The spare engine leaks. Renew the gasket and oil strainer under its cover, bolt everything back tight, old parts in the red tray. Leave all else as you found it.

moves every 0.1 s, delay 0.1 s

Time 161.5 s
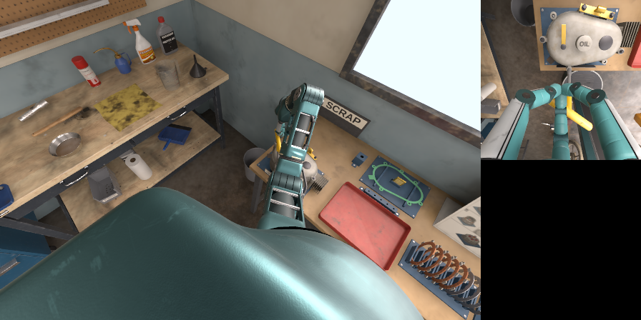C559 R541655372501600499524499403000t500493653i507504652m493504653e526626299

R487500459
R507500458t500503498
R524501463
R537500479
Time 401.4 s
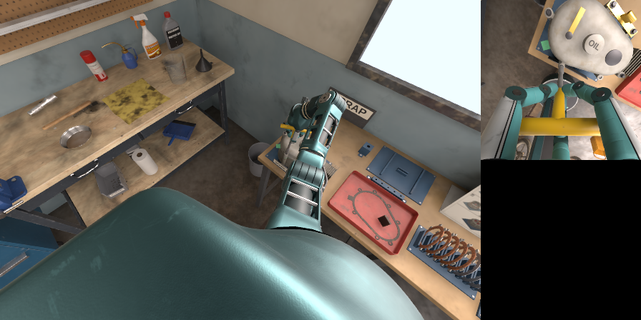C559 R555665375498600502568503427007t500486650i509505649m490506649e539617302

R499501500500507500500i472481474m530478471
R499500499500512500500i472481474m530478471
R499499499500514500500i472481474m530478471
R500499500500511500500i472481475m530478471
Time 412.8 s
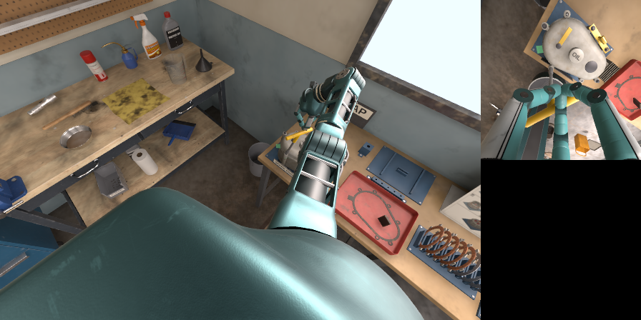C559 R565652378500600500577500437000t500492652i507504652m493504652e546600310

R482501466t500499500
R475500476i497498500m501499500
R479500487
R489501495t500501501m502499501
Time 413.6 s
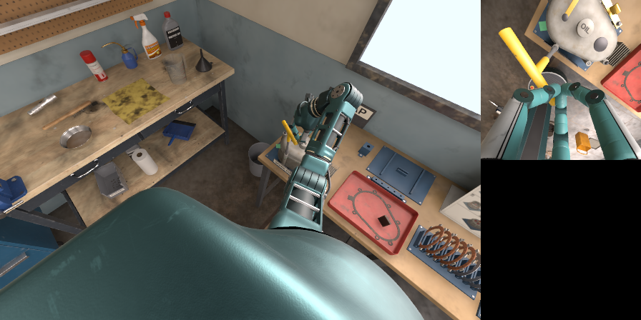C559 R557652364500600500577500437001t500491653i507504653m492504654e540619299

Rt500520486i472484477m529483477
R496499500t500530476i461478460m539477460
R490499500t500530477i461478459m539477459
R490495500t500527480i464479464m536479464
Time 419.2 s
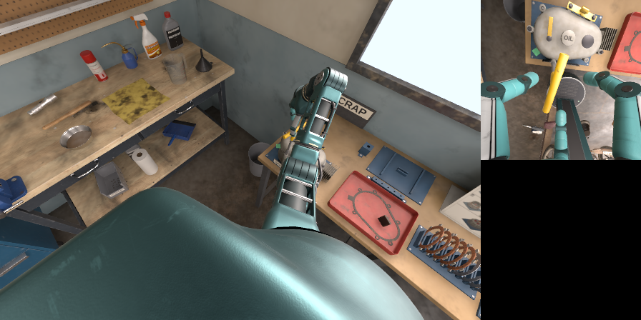C559 R557646375508600498545495411072t500456652i538522652m460523652e536615305

R488501505500466505500t500494501
R488500505500466504500
R489502505500469504500
R493510503500481503500
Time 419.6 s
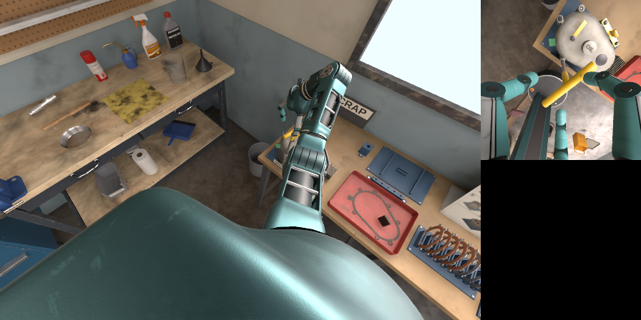C559 R551647377502600500583498444076t500453653i540523653m460523652e539607309

R497517501500493501500
R500520500
R501517500500503500500
R502510502500513500500
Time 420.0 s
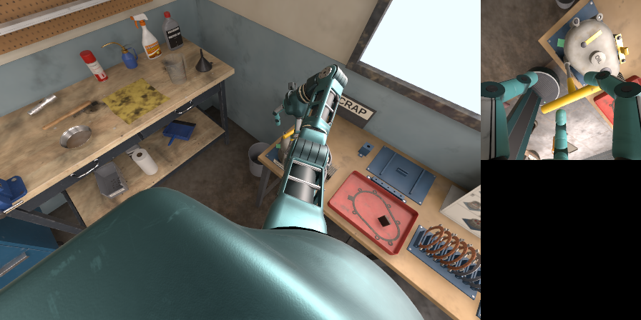C559 R549652378500600500591500459076t500453653i541523653m460523652e539605311

R503503504500524500500
R503500505500529500500
R503500504500529500500
R504500503500529500500m501499500
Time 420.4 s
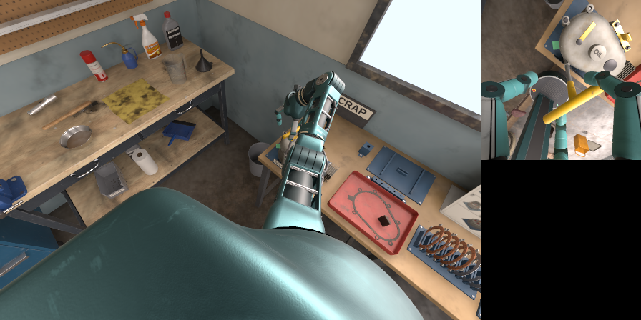C559 R550655379500600500576500435077t500453653i540523653m458524653e538609309

R504500502500531500500
R504500501500532500500i504502500m505497499
R504500501500532501500m507496499
R505500500500532501500i505503500m508495499
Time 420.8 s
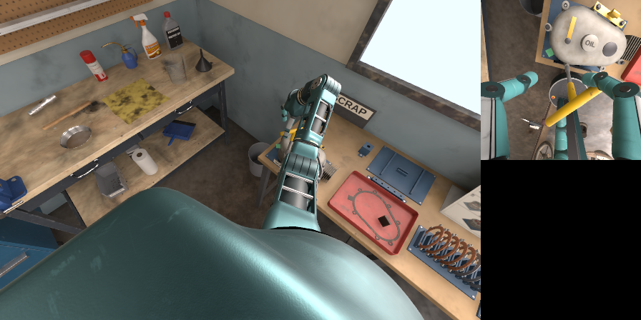C559 R552655381500600500545500411079t500453653i538522652m454527653e535614306

R504500500500532500500i506503500m509495499
R504500499500533500500i507504501m510494499
R503500499500531501500m511493499
R501500499500521501500i508505501m513493498
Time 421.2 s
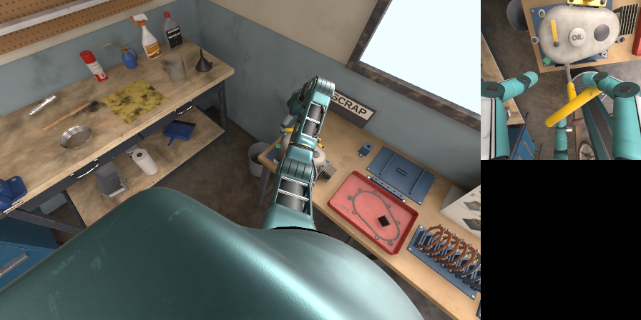C559 R555655381501600500506500400079t500453653i537522652m454527653e532617305

Rm513492498
Ri508505500m514492498
Ri509505500m514492498
R498500499500502501500t500497500i511507500m513493498
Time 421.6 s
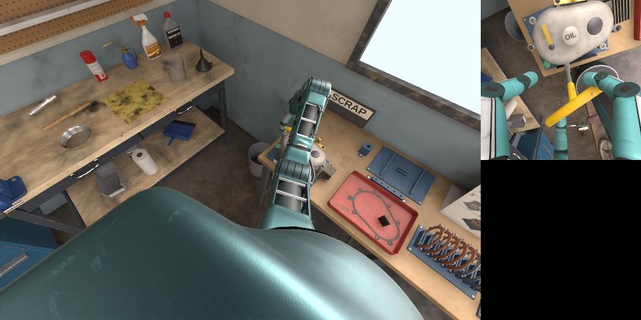C559 R556655381501600500491500400079t500453653i539522652m455526653e531618305

R496500499500490501500i512507500
R494498499500480501500t500498500i512507500m512493498
R495492499500480500500
R497485500500486500500m505497499
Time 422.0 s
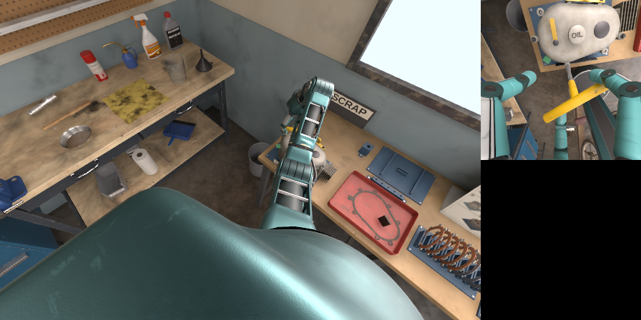C559 R554655381500600500512500401081t500451653i549528653m464521651e533617305

R499480500500493501500i499500500m501499500
R500479499501495501500t500502500m501499501
R502487493503484499500i492495500m498501501
R503495487505471498500t500503500i497498500m496502501
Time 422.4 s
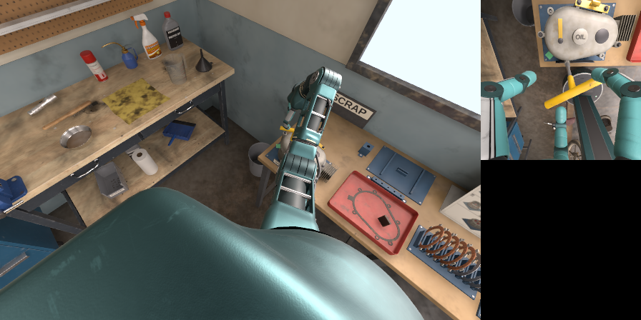C559 R554647381500600501525501403080t500451653i550529652m467519652e534614307

R504499485507464498500t500510499i489493500m504498499
R504497485507462499500t500501500i495497500m494504501
R504497485507462499500
R504497486507463498500t500495500m493504501
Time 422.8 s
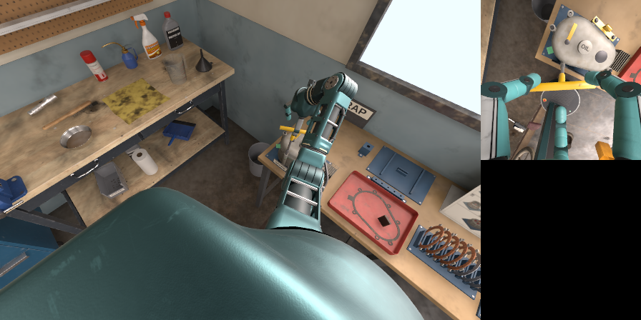C559 R555646375500599511570508429071t500457652i541524653m465520652e539616303

R504498486507463498500
R504501488506466498500t500499500
R503515492504479499500
R501527497501492500500
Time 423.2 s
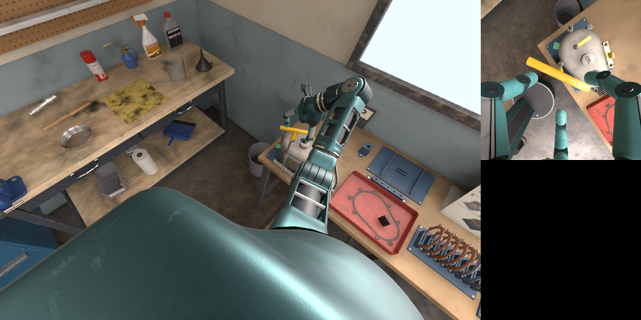C559 R556646370495598520595510472077t500453652i541524653m460523653e544615301

R500529500
R499520501500503500500
R496510500500514500500
R494503499500525500500
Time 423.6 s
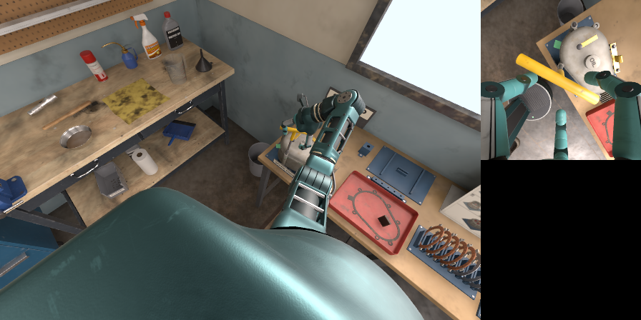C559 R556656370495598520595511472077t500453652i541524653m460523653e543618299

R493500498500530500500
R493500499500530500500
R493500501500531500500
R495499503500532500500t500495501i494496500
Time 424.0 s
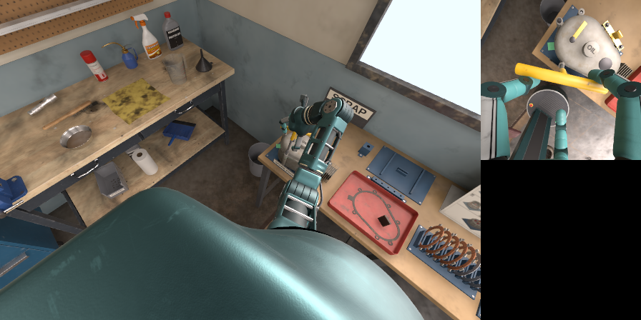C559 R553656370503598520577511437079t500458652i547527653m460523653e537627294

R496500504500534499500t500492501i491495499
R497500504500532499500t500490501i488493499
R500499502501522499500t500488502i487492499
Rt500487501i485491498
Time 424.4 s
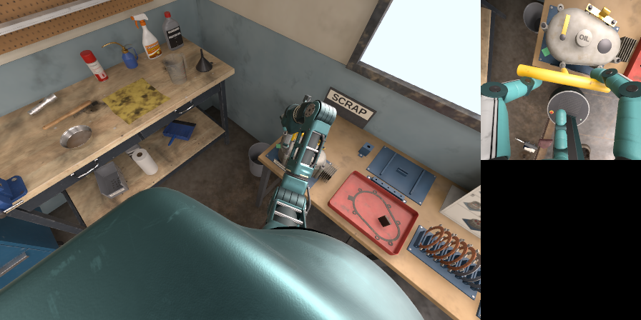C559 R551656371510598518548511413079t500460651i549528653m460523653e530631291

Rt500486502i484491498
Rt500485501i483490497
R502499501500508500500t500485501i482490497
R501499502499515500500t500485501i482490497
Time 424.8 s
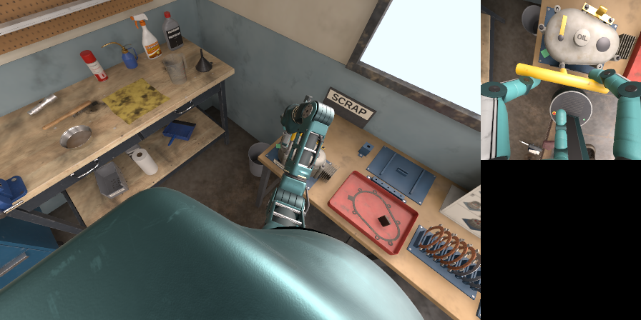C559 R551656370511598518546511412078t500457652i546527653m460523653e529632290

R499499504499523499500t500485501i482489497
R498499505500527499500t500485501i482489497
R498499504500526499500t500484501i481489497
R500499503500518500500t500484500i481489496
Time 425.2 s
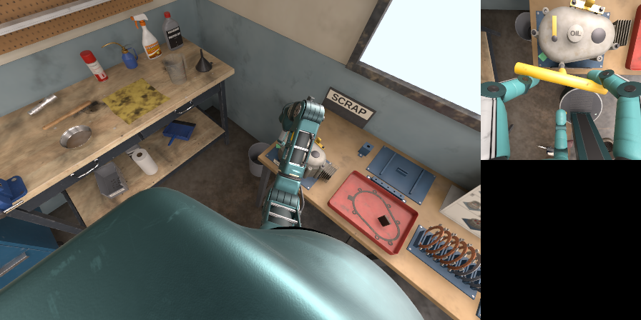C559 R550656372515598515524511403078t500455652i545526652m460523653e526632291

Rt500484500i480489496
Ri480488496
Rt500483500i479488496
R501499502500509499500
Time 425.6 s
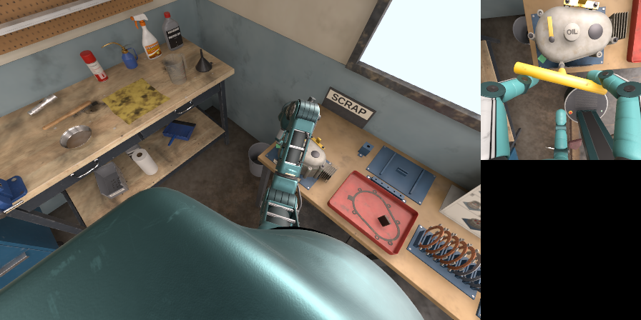C559 R550656372515598514517511402078t500455652i544525652m460523653e525633291

R500499504500516500500t500483500i478488496
R499499505500521500500i478488495
R499499504500518500500t500483500
Ri478487495
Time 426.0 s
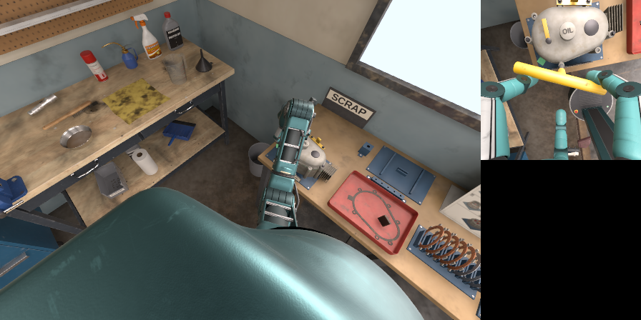C559 R549656373518598511504511401078t500454652i543525652m460523653e523632292

R501499502i477487495
Rt500482500
R501499502500508500500
R500499503500511500500i476486494
R500499504500514500500
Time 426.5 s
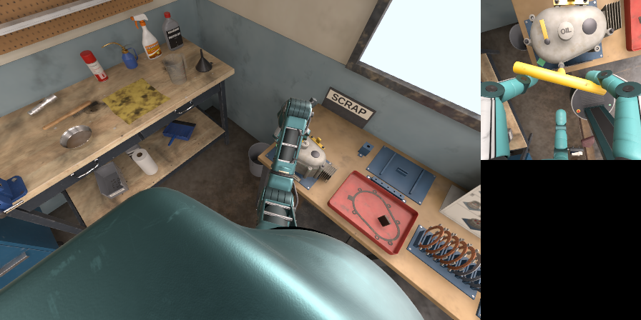C559 R549656373518598511501511401078t500453652i543525653m460523653e523632293

R500499504500513500500
hold
R501499502
Ri476486494
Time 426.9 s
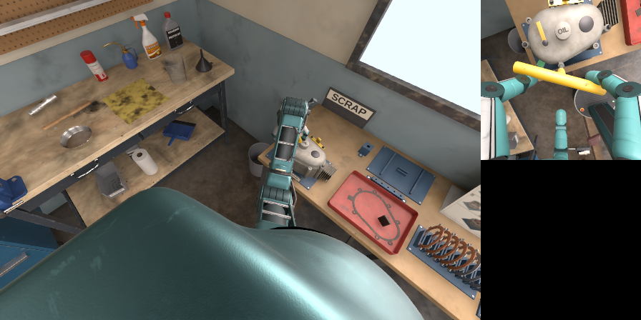C559 R549656373519598509494510401078t500453652i542524652m460523653e522632294

R501499502500503500500t500480499i478487494m498501500
R503499499500492500500
R504498497500481501500i479488494m498501500
R503492498501481501500i483490495
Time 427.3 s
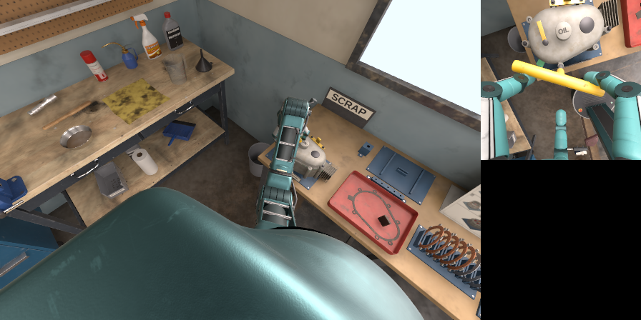C559 R550657372519598510501510401081t500446652i538522652m459524653e523632293

R502484500501486500500t500505500i493496499m506496499
R500477501t500520500i492495498m516491497
R499476500499495500500t500530498i483490494m527485492
R502481503497483499500t500539491i475485487m536479483
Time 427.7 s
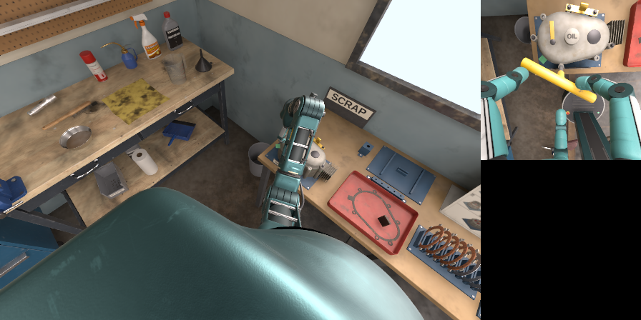C559 R550651372515598515522511403070t500444652i527516650m463521652e526631293

R508486507495469498500t500499501i518510504m488507503
R512493510493463498500m477513507
R513499511493461498500
R511502511494461498500
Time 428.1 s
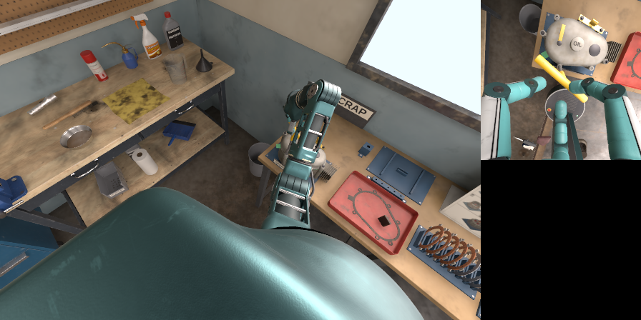C559 R553645374513598513555504417052t500460652i528516651m472516651e533623300

R509502510494462498500t500498500
R508500509495464498500
R509500509495466498500
R507507506496477499500
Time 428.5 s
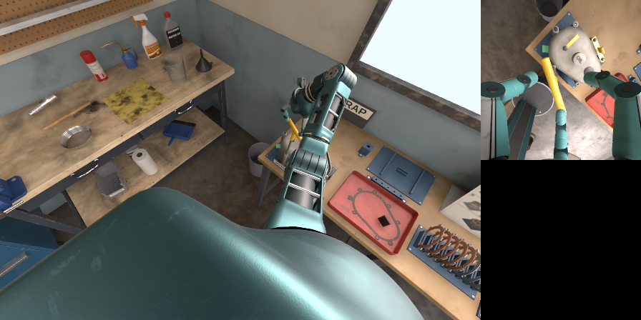C559 R557646378509599510591496458077t500453653i540523652m460523653e540608308

R503515502498490500500
R500521499
R500519499
R501512498500508500500
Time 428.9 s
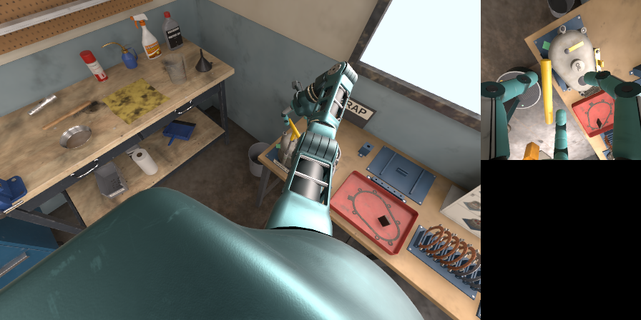C559 R559651380508599509597494478077t500453653i540523652m460523653e542600312

R502505498500518500500
R503501497501524500500
R502500496501525500500
R502500495500525500500
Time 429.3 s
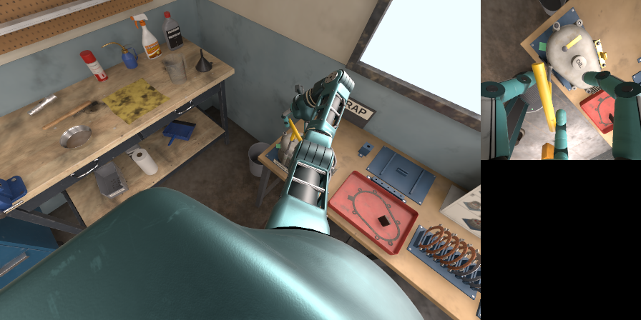C559 R560654379509599507591494458077t500453653i540523652m460523653e541606309

R501500496500525500500
R499500499500519500500t500507499m495503500
Rt500512499m492505500
R497501504t500515499m489506500
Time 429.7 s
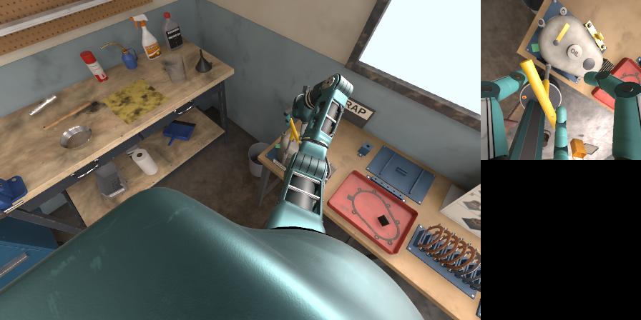C559 R560654377511599504576494436078t500442653i540523652m467519652e539612307

Rt500517499m487507500
R498501503502508500500t500519499m486508501
R498501502501514500500t500520498m485509500
R498501500501520500500t500521498m485509500
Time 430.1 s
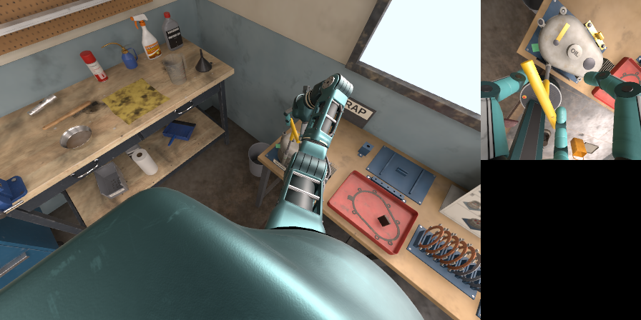C559 R560654377511599504577494436078t500445653i540523652m465520652e539612306

R498501501501519499500t500521497m484509500
R498500501t500522497m484509500
Rt500522497m484509500
Rt500522497m483510500
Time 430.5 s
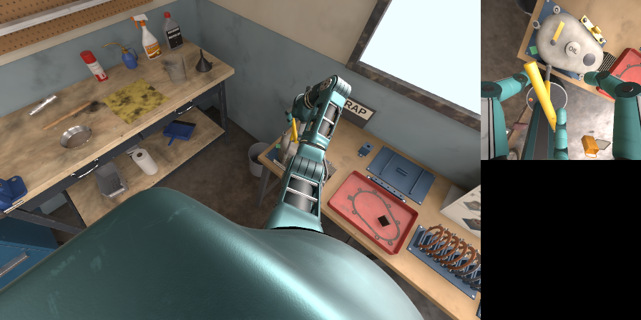C559 R561654376512599502568494427078t500448652i540523652m463521652e538614305

R498500501501509500500t500522497
R498500500501512500500t500523496m483510500
R499501499500516500500
R498501500500516500500t500525496m482510500
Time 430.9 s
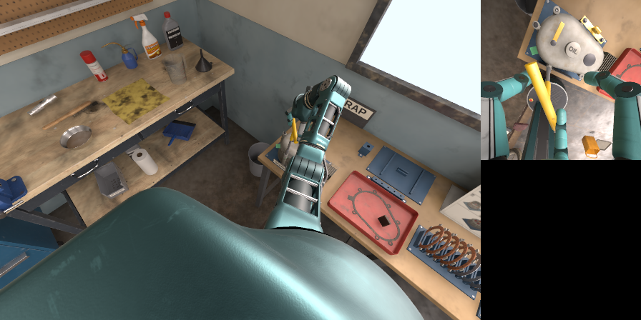C559 R560654376511599503568494426078t500449653i540523652m462522652e538614305

Rm481511500
R498501501t500528495m479512500
Rt500530495m478512500
R498501501501513499500t500528495i503501500m475514499
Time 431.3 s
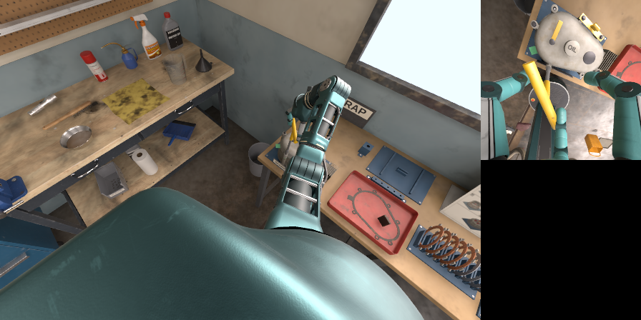C559 R560654376511599502566494425078t500447653i540523652m463521652e538615305

R498501503501503499500m475515498
R497500505501490499500t500529494m474515498
R497496505500487500500m475515497
R499489502500491500500
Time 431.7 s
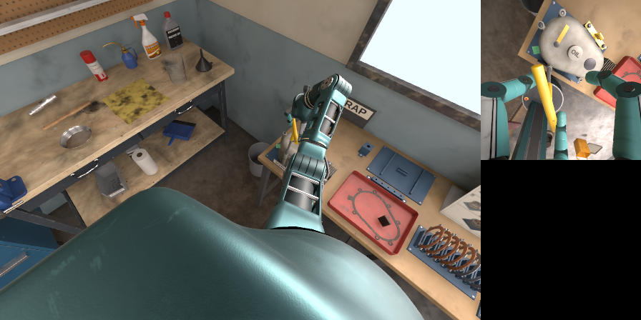C559 R560654377511599504577494437081t500458652i543525652m452528653e539613305

R501480499501496500500t500514495m488507497
R501473496t500513497i499499500m490506498
R497480495500511503500t500499501i494496500m508495501
R490493496499521506500t500489504i490494500m514492502
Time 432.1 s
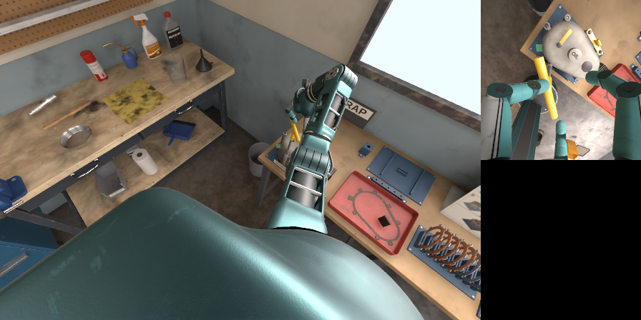C559 R560647378511599505581494442083t500474648i542525652m436537650e540609308

R485502497498526508500t500488504i490494500
R484503497498526508500i490494500m512493501
R488501497498518506500i490494500m511494501
Rt500499500i491495500m511494500
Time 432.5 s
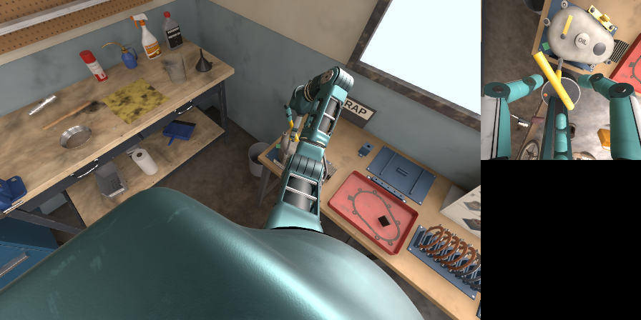C559 R554647375501600501556500417070t500461653i531518652m452528652e538613305

Ri496497500m510494500
Ri497498500m510494500
Rm510494500
Rm511494500
